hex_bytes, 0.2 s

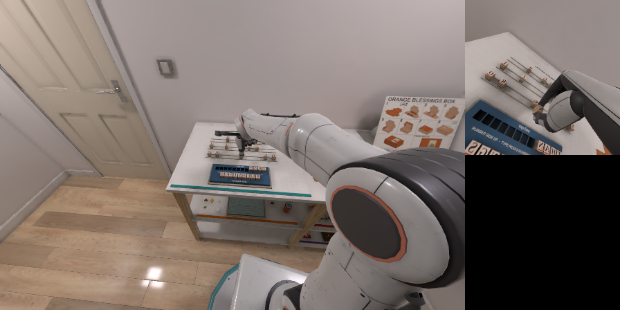R 49 544 579, 1 100 2, 8 -2 100, 6, tips 22 46 176, 22 83 178, 9 64 90, -14 60 80, -31 59 72. Base. Camera 633, 0 70 71, 100 0 0

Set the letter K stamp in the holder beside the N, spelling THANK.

7596927F9800800800FFF8008008008008008008008008007F58127F5800800800800800800
